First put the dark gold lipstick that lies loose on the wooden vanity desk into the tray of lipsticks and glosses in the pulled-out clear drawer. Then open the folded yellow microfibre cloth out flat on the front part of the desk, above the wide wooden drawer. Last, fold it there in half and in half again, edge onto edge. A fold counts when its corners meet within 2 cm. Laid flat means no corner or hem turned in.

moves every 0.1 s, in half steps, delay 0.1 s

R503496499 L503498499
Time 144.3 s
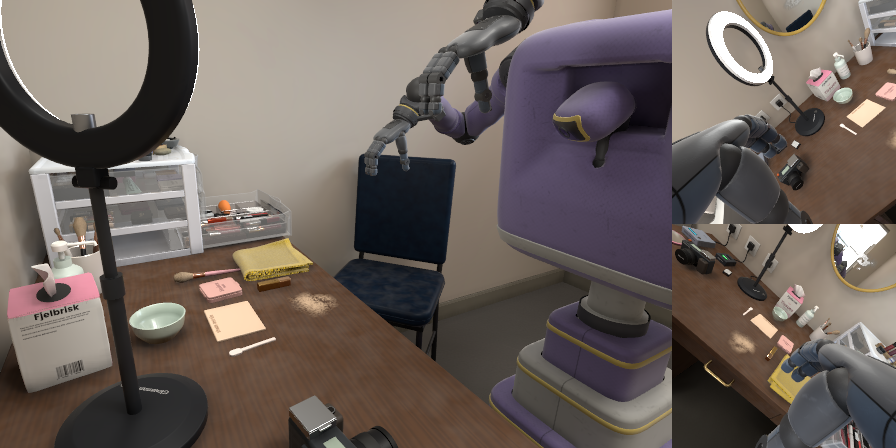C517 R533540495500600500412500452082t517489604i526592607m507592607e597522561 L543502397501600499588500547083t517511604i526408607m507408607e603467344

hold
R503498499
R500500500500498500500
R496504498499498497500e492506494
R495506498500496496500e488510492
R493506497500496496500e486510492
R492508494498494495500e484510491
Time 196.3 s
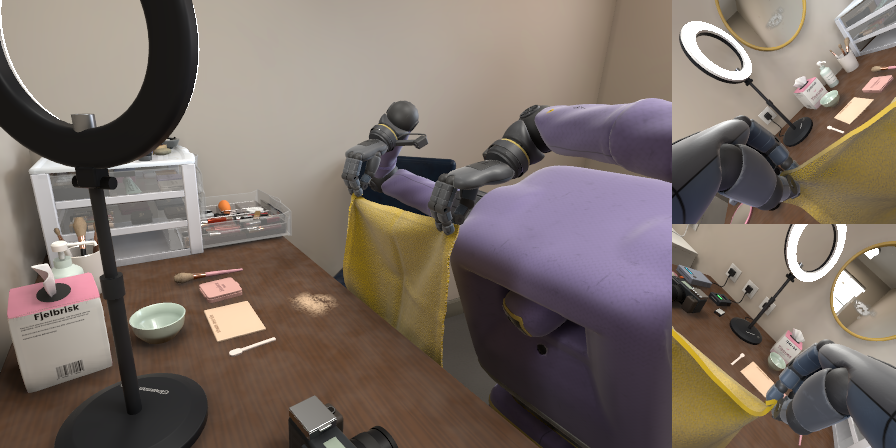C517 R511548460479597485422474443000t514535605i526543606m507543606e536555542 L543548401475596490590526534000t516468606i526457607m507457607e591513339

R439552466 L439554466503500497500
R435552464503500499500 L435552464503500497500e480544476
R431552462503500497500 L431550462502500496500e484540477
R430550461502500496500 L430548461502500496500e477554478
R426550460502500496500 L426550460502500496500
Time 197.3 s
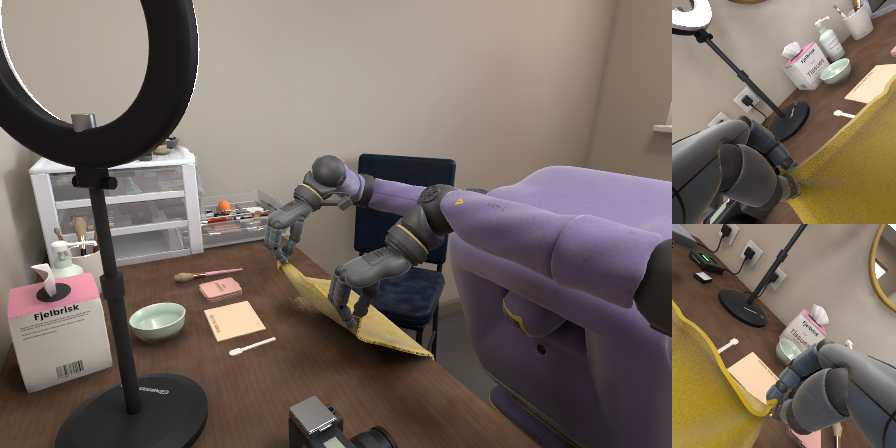C517 R472578440486598489421482442000t514535605i526543606m507543606e519562526 L504578380483598494592518534000t516468606i526457607m507457607e580538330

R433540463 L426540460e481540513
R439538466 L433538463e479540517
R446534469 L442534467e480536520
R458526476 L454526475
R469518481 L467516481
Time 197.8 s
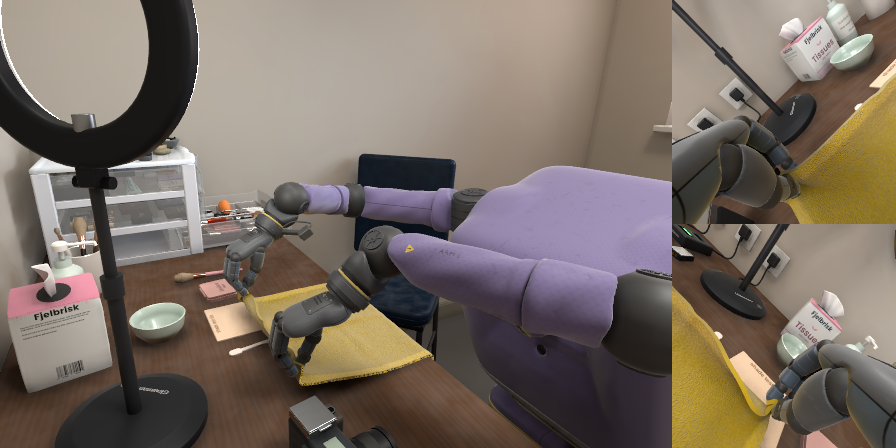C517 R454590430487599490421483441000t514535605i526543606m507543606e512566514 L485590369484599494592517534000t516468606i526457607m507457607e575548333

R479510488 L479510488
R489504491 L488506492
R495500496 L497502497
R501498498501500503500 L501498498
hold
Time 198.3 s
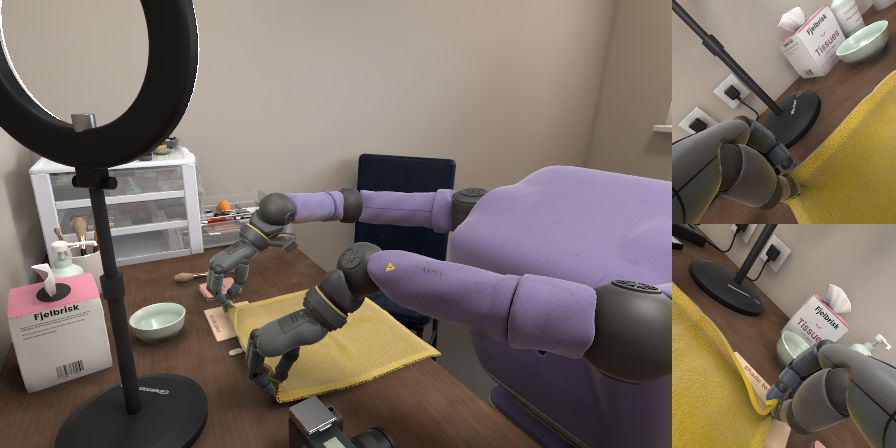C517 R448594427487599489421483442000t514535605i526543606m507543606e510568510 L479594366484599494592517534000t516468606i526457607m507457607e573551336

hold
hold
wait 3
L501496498
R501496498 L497496497
L494496495
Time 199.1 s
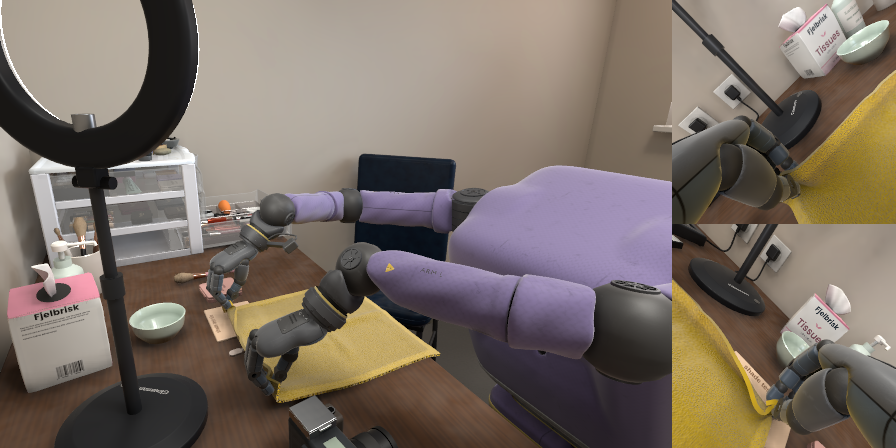C517 R448594427486598490421482441000t514535605i526543606m507543606e510568510 L478594366484599494592517534000t516468606i526457607m507457607e573551336

R501496498 L492496494
R501494498 L494498495
R501494498 L495498496
R501496498
hold
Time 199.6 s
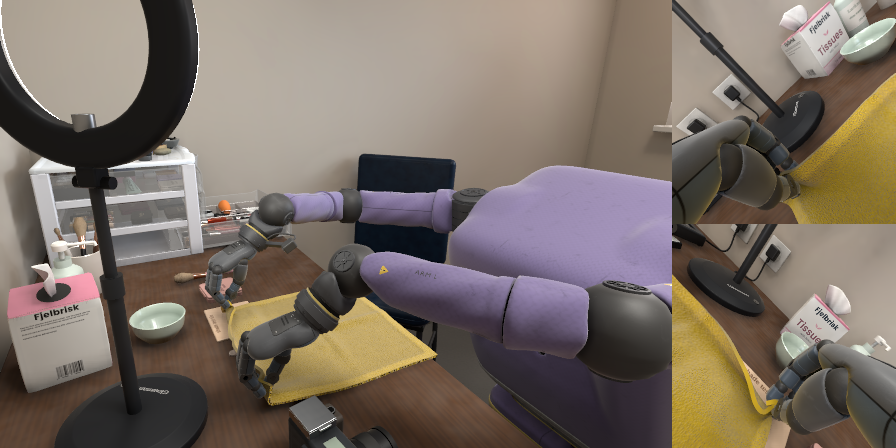C517 R448594426486598490421482441000t514535605i526543606m507543606e510568509 L476594365484599494592517534000t516468606i526457607m507457607e572552338

L503496499
hold
Lt504467483i500521486
R502496501t505519491i500489493m500496497 L503496499t503477489i500513491m500506495
R502494501t503500498i500505498m500509499 L503494497t501497497i500496498m500491500
R500490500t503486500i500517500m500513500 L503492497t500511499i500484499m500484499
R497486501t504483501i500518501m500516501 L502488495t500514500i500483500m500484500
R497486501501500498500t503482502i500516501m500512501 L501486494t500515501i500487500m500487500
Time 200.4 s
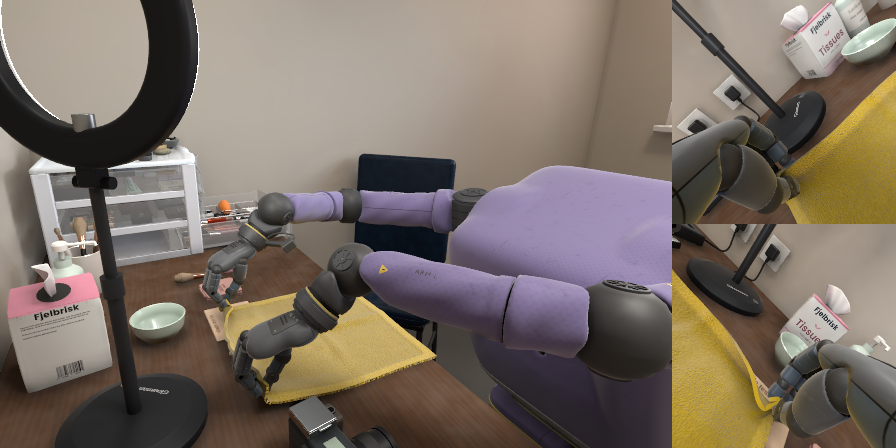C517 R447593427486598490421482441000t515533604i526549606m507549606e510567509 L476593365484599494592517534002t517468605i526450606m507450606e572552338

R497484501501502498500t501492501i500507500 L501484492501500498500t500507500i500495500m500495500
R497480501502504496500t500498500i500502500 L503482493502498496500t500502500
R497478503502504495500i500499500 L503478493502496495500
R499474502505504494500 L504474495503496493500
R501470503506504492500 L503470497503496493500
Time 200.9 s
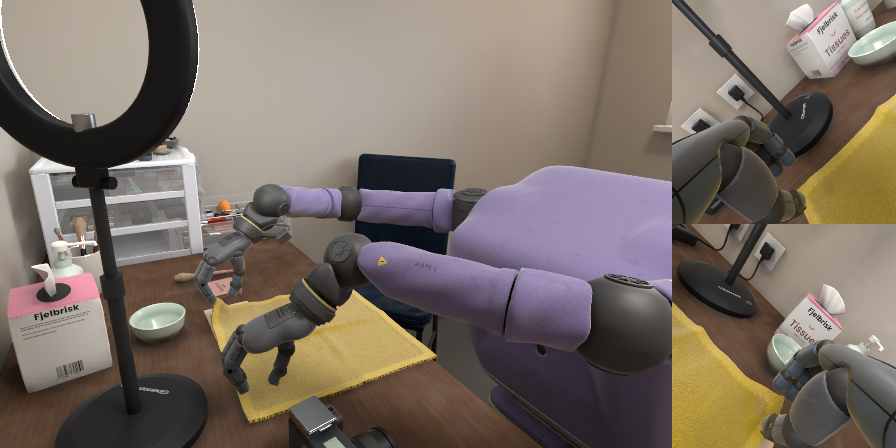C517 R446590427489599491419486443027t517519605i526562607m507562607e509566507 L476590363487599495592514536027t517481605i526438606m507438606e572550338

R506468501506504492500 L506468501504496491500
R509470500505504494500 L506470505504496491500
R510476498504502495500 L506476507502498495500
R507482499502500496500 L505484504
R505490498501500498500 L505490502501500498500
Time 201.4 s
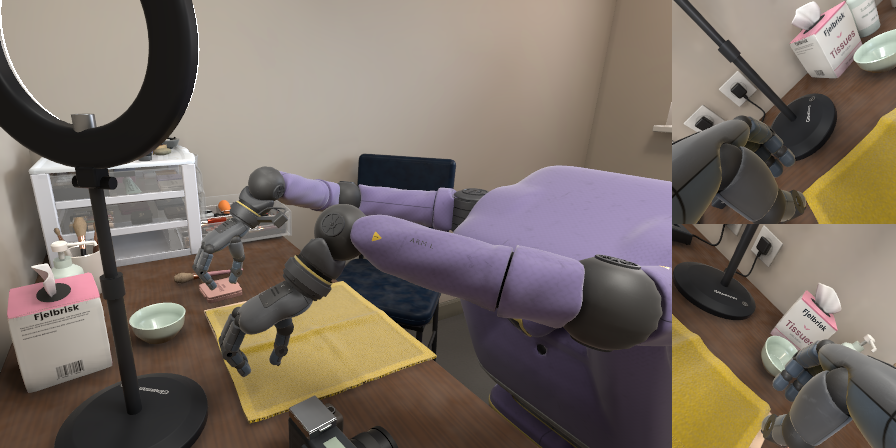C517 R447583428495600496417494445026t517519605i526561607m507561607e508562503 L476583363494600498592506539027t517481606i526439606m507439606e571547343

L504496500
R503496499
hold
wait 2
L505496498
hold
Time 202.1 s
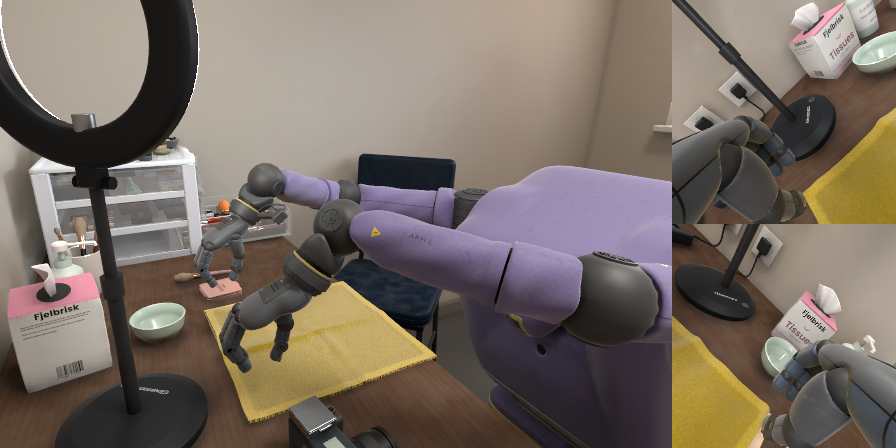C517 R447582428496600497416495445026t517519605i526561607m507561607e507561502 L476582364495600498592505539027t517481606i526439606m507439606e570547344

hold
hold
R501504498501502498500 L504506500500498500500
R499514497501504498500 L503516499501496498500e496508509
R496530494503506497500 L502534501502494496500e492514514
R493542492504508495500 L501544503502490496500
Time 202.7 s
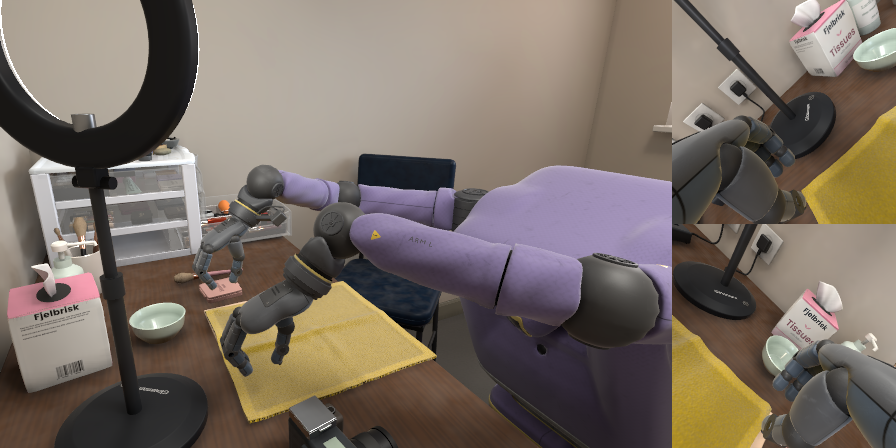C517 R447584427497600497416496446026t517519605i526561607m507561607e507562502 L476584364496600498591504541027t517481606i526439606m507439606e570547344

R493546492502508496500e494512480 L503550503502490495500
R494544493502508496500 L504546502502492496500
R497532497 L504536502503496499500
R500524496 L503526499503498499500
R501514498500502500500 L503516499500498500500
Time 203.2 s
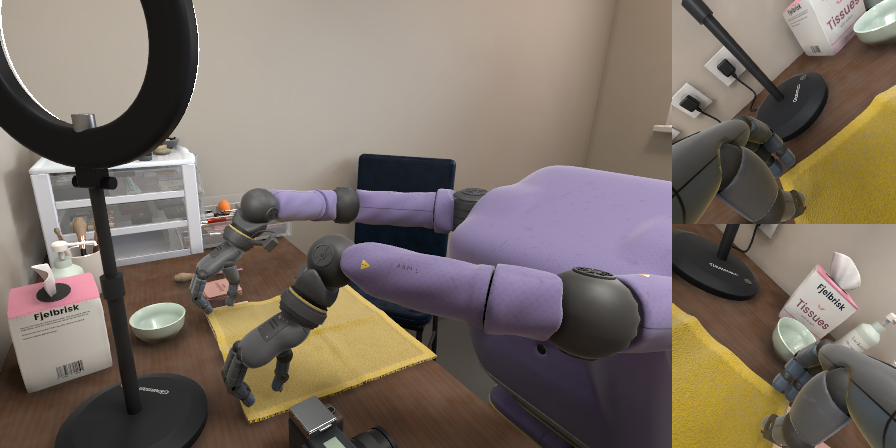C517 R444596426500600500412500452026t517519605i526561607m507561607e506565499 L476596364499600500588501547027t517481606i526439606m507439606e569553346

R503508499 L504506500
L504502500
Rt499501500
L503498499
hold
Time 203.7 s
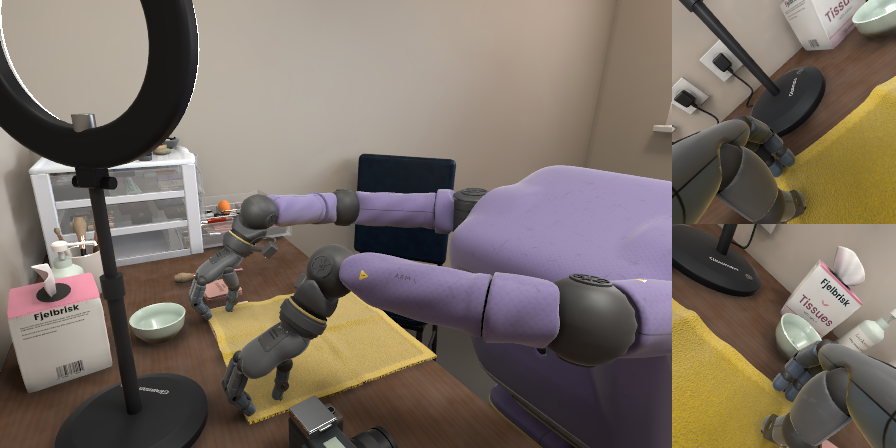C517 R444598425500600499412500453026t517519605i526561606m507561606e506566499 L476599364500600500588500548027t517481606i526439606m507439606e568554346

hold
L504500500
L503504499
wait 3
L504500500
L504504500t500499500
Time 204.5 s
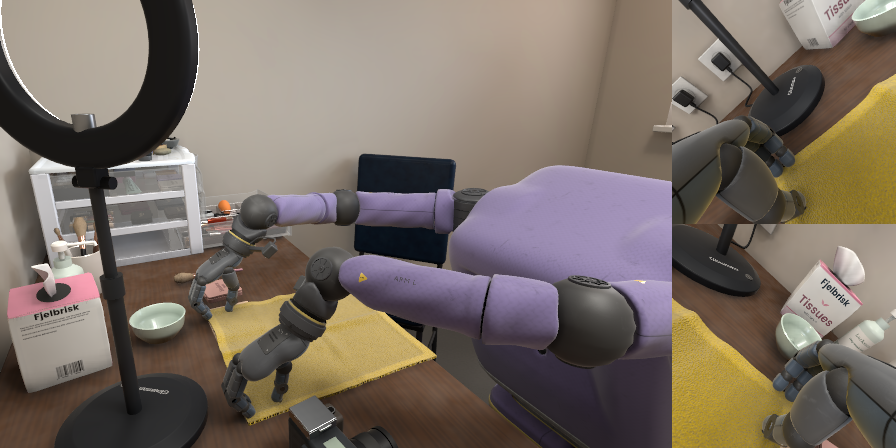C517 R444598425500600499412500453026t517519605i526561606m507561606e506566499 L476600364500600500588500548027t517481606i526439606m507439606e568555346

Lm500501500
hold
Rt500501500
Rt500501501
Rt500505500i500495500m500495500 Lt500495500i500505500m500505500
hold
Rt500506500i500495500m500495500 L504500500t500495500i500505500m500505500
Rt500505500i500495500m500495500 Lt500495500i500505500m500505500
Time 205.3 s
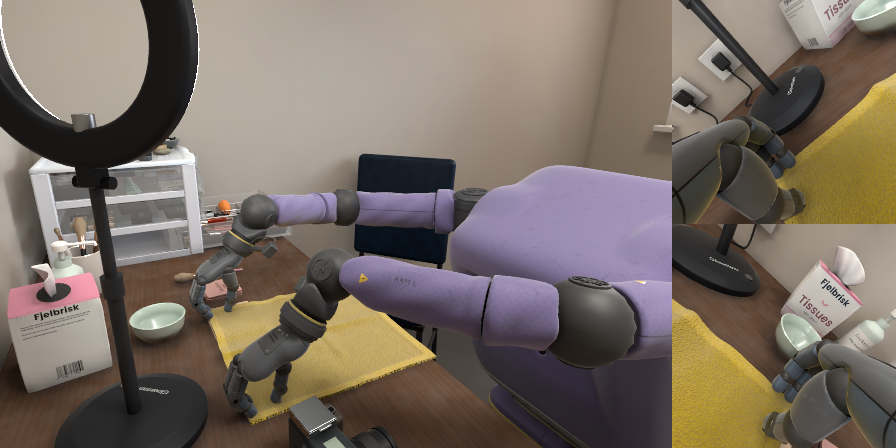C517 R444598425500600499412500453020t517522606i526558606m507558606e506566499 L476600364499600500588501548021t516478606i526442606m507442606e568555346

Rt500505500i500495500m500495500 Li500505500m500505500
Rt500506500i500495500m500495500 Lt500495500i500505500m500505500
Rt500506500i500495500m500495500 Lt500495500i500505500m500505500
Rt500506499i500495500m500495500 Lt500494500i500505500m500505500
Rt500507499i500495500m500495500 Lt500494500i500505500m500505500
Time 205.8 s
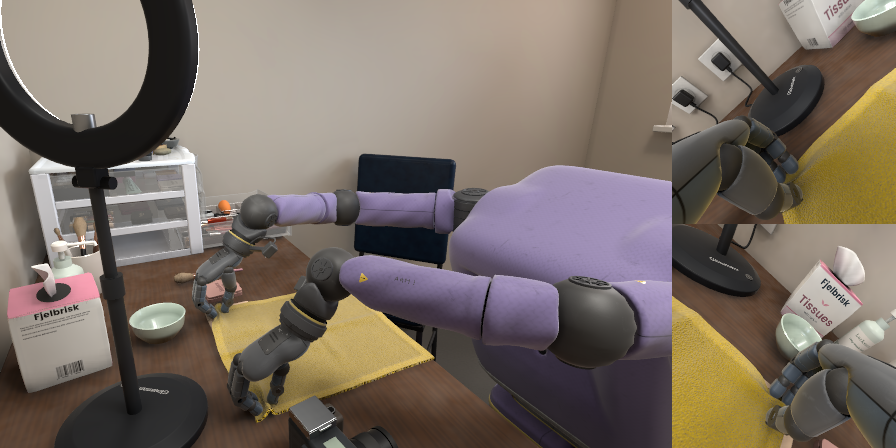C517 R444598425500600499412500453007t517528606i526551606m507551606e506566499 L476600364499600500588501548009t516473606i526449606m507449606e568555346

Rt500507499i500495500m500495500 Lt500494499i500505500m500505500
Rt500502500i500495500m500499500 Lt500493499i500505500m500505500
Rt500502499i500494499 Lt500494500i500505500m500505500
Ri500493499 Lt500497499i500506499m500506499
Lt501489497i500506497m500504498
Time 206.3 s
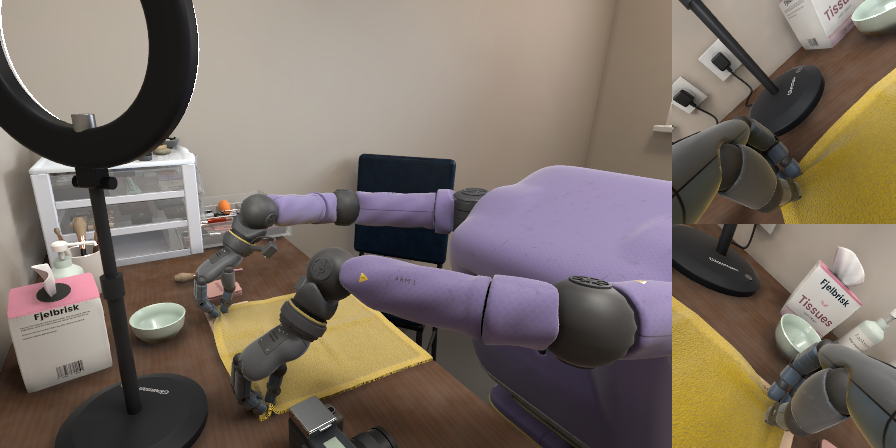C517 R444598425500600499412500453003t517529607i526547607m507547607e506566498 L476600364499600500588501548001t516470607i526454607m507454607e568555346

Lt502477491i500514492m500509495
Ri500495499m500499499 Lt504466484i500520487m500512493
Rt500515496i500491496m500495498 Lt505465482i500521486m500513493
Rt502526489i500485491m500491495
R504502502t503533484i500480487m500488494
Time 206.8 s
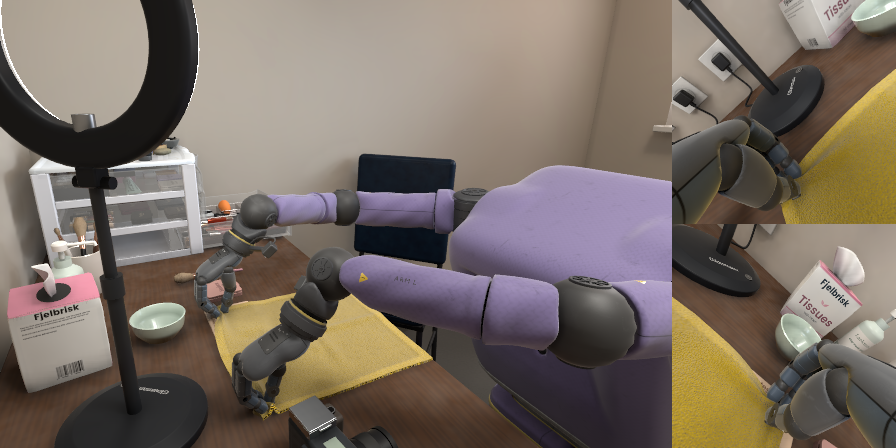C517 R444598425500600499412500453001t518528606i526545607m507545607e506566498 L476600364499600500588501548000t516469606i526456607m507456607e568555346

hold
hold
hold
R507496503501498503500 L506494501500502500500
R512488503 L511486505498502504500
R519476506498496505500 L519472511497504507500
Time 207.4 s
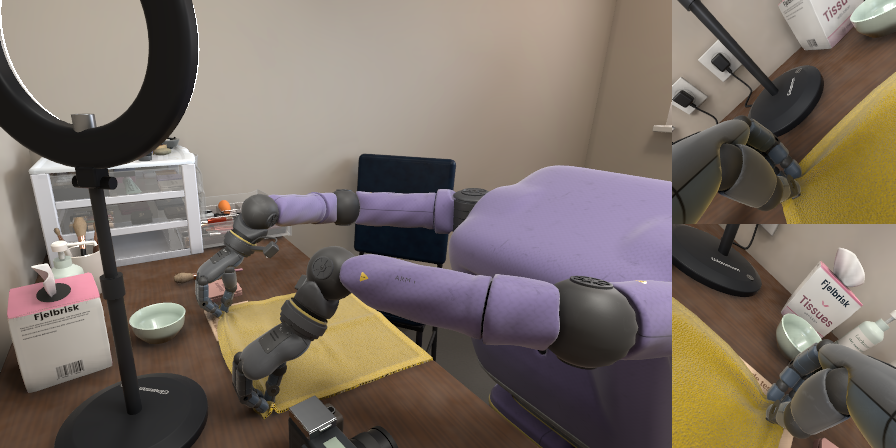C517 R445598426499600500412499452000t518530606i526545606m507545606e507566499 L477600365499600500588501547000t517468606i526456607m507456607e568555346

R526464510494494508500 L525458513496506509500
R533456515493492510500 L530448520496506509500
R537452515493492510500 L536448523496506509500
R542448519493492510500 L541444525495506511500
R548446524494492508500 L549444527496504509500
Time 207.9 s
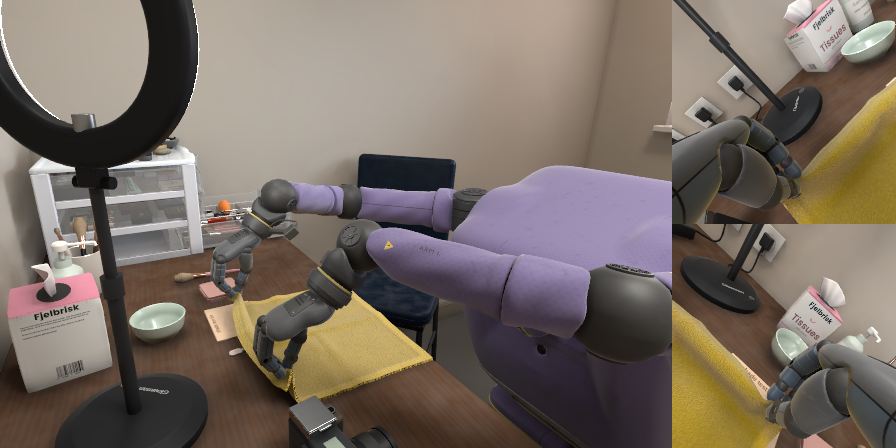C517 R452588429491599494416490447000t518530606i526545606m507545606e509565508 L483588370491599496590510542000t517468606i526456607m507456607e572548339

R556448532494492508500e522484548 L558448533496502509500
R563454535494490508500 L563456535496500509500
R568464540495488506500 L569466538497500507500
R570474540495486506500 L572476539497500507500
R570490540495484506500 L574492540497500507500e511480494
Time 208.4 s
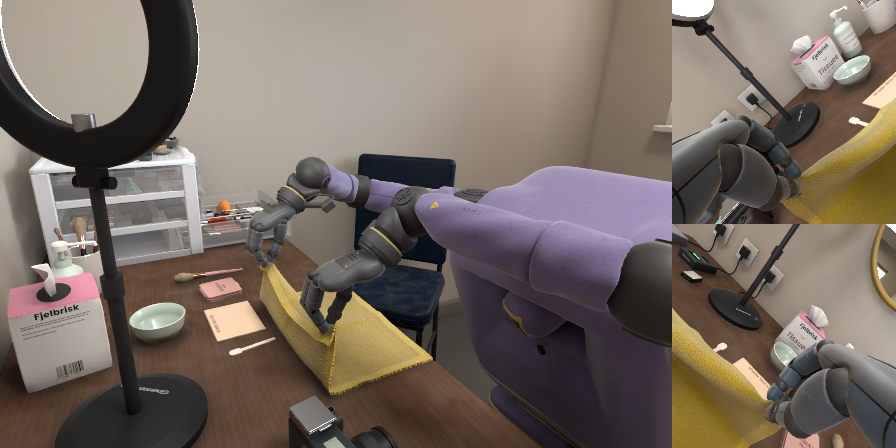C517 R468576438485598488422480440000t518531606i526545606m507545606e517562523 L499576379482598492589520541000t517468606i526456607m507456607e577540334

R570504540495484506500 L572506539497500507500t504467483
R570516540496484505500 L570520539496500505500
R568530540496484505500 L569532538496500505500
R562536537496486505500 L563538535498500505500
R557536535496488505500 L558540531498500505500e488510517
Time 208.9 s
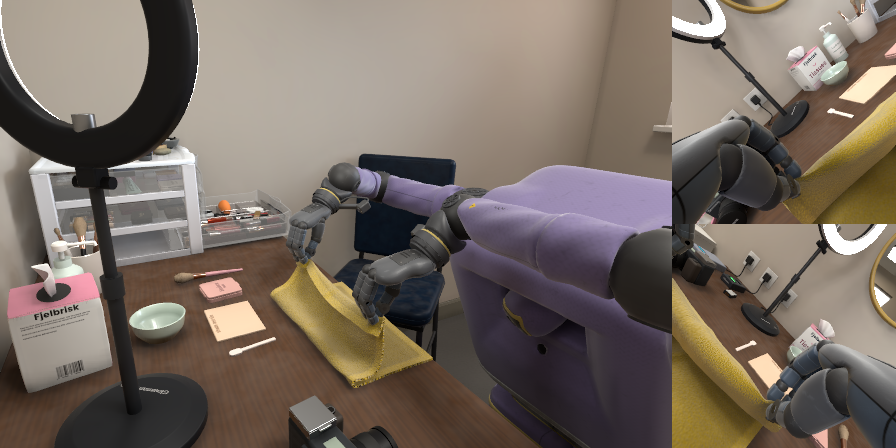C517 R486581449481596481433473431000t518531606i526545606m507545606e533562541 L517581391475596489588527540000t517468606i526456607m507456607e578537334

R548536529497490503500 L549538527498500504500e487510518
R540534523497492503500 L542534524498500504500e487512518
R528526515 L530526516
R519514511 L520514509499500502500
R511506505500498500500 L510506502
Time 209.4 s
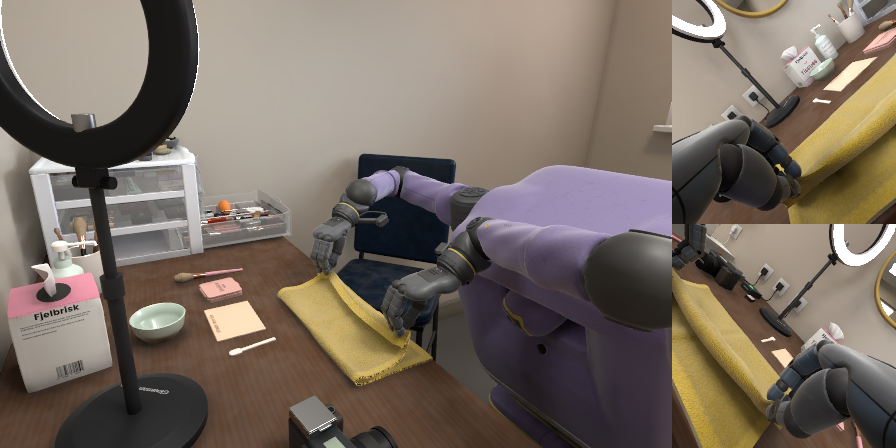C517 R496590456480595477439469427000t518531606i526545606m507545606e549561551 L528590397472595488587531539000t517468606i526456607m507456607e575539338

hold
hold
L502498501
hold
hold
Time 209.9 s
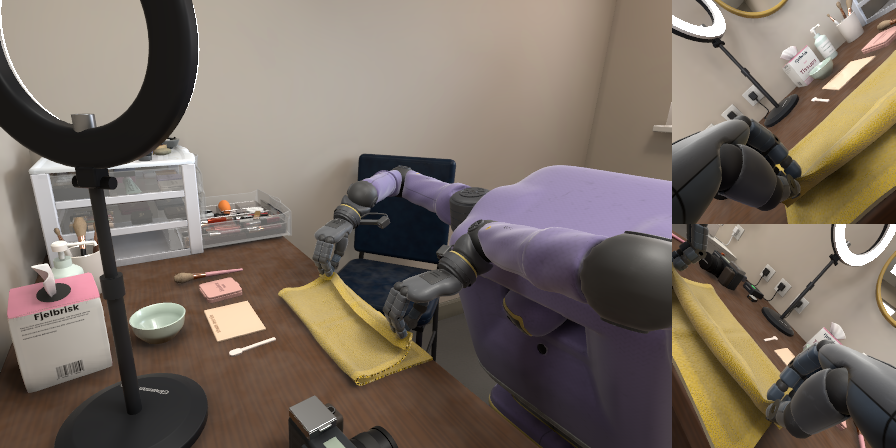C517 R497591456481595476439470427000t518531606i526545606m507545606e551560552 L528591397472595487587531539000t517468606i526456607m507456607e574540339

R502500501497500501500 L503500497499500502500
R504504502497500503500 L503504497498500504500
R506508505495500506500 L504510495497500507500
R508512506492500507500 L506514496496500509500
R508514506490500508500 L506518496495500511500
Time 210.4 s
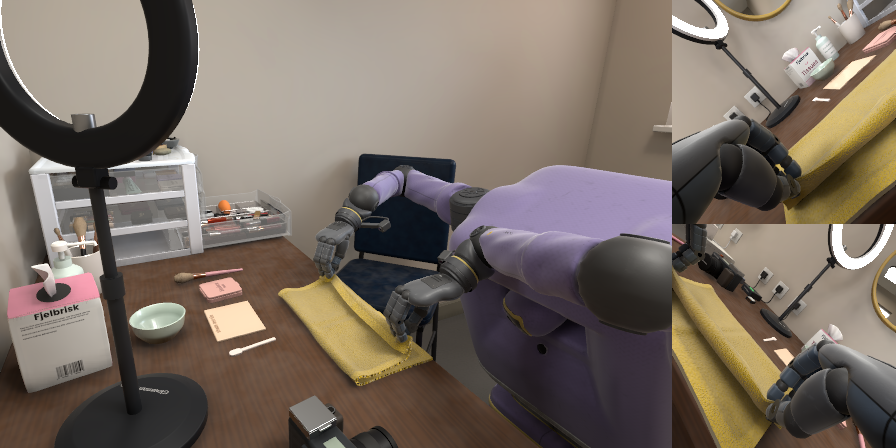C517 R497592457478594473440465428000t518531606i526545606m507545606e553560552 L528593397468594486585535539000t517468606i526456607m507456607e574541339

R509514504492500507500 L504516495495500511500
R509510504495500506500 L504512495496498509500
R507504503496500505500 L504506495498498505500
L503502497
hold
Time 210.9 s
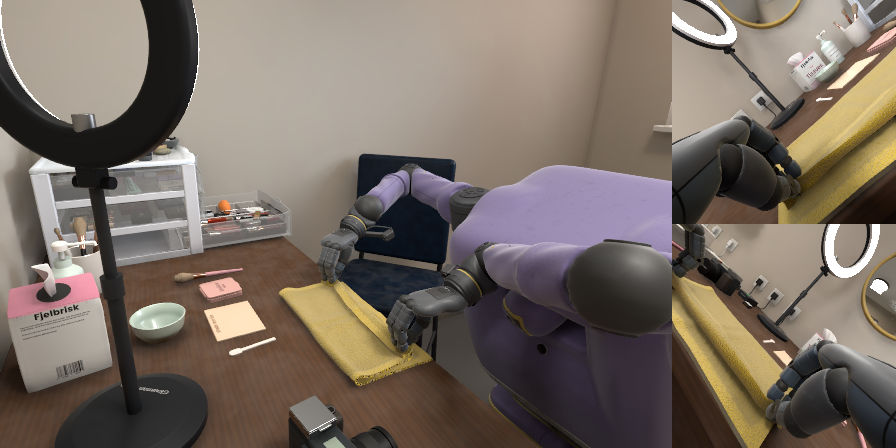C517 R499596458473591467442458430000t518531606i526545606m507545606e558559554 L529596396462591482582542538000t517468606i526456607m507456607e573543341

hold
R501498498 L501498498
L499498497
R498496499 L495498496
R496496498 L494498495
R497498497 L493498492
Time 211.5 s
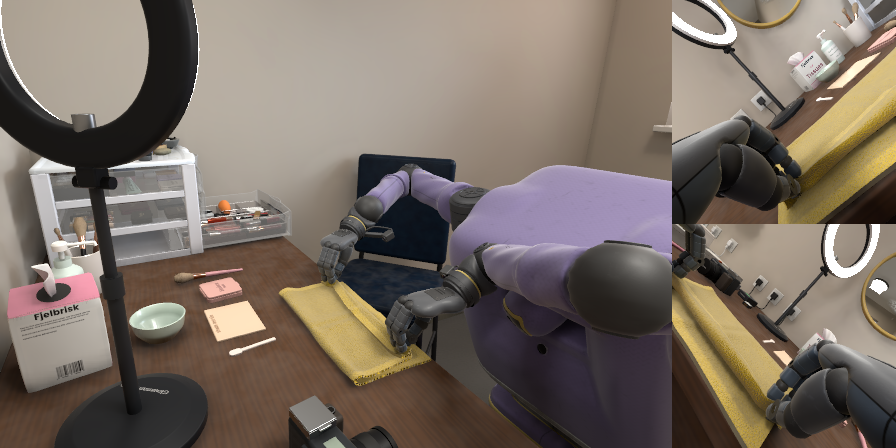C517 R498596457473591467442458430000t518531606i526545606m507545606e558559554 L528597396462591482582542538000t517468606i526456607m507456607e573543341

R497498497 L493498492
L494498495
R500496500 L497498497
R500496500
hold
